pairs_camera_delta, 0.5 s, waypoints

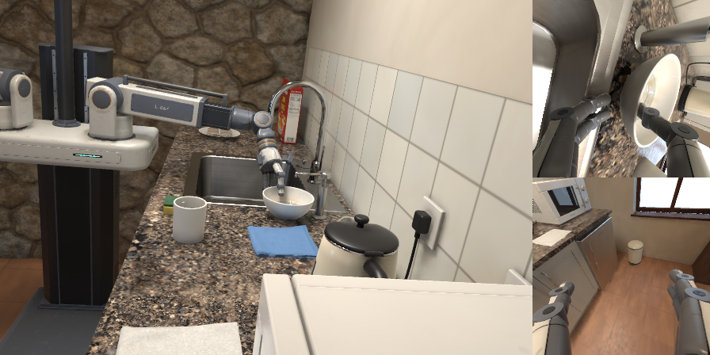R -794 -16 823, 37 76 -54, -87 9 -48, 126, tips 0 -75 146, 12 74 147, -12 74 147. L 33 52 1336, 19 92 -35, 35 -39 -85, 31, tips 0 25 145, 12 -22 147, -12 -23 147. Camera 511, 11 -94 -32

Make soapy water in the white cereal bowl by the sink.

L: position x=+0 y=-20 z=-1 grip=-1 thumb thumb_x=+0 thumb_y=-1 thumb_z=+0 index index_x=+0 index_y=+0 index_z=+0 middle middle_x=+0 middle_y=+0 middle_z=+0
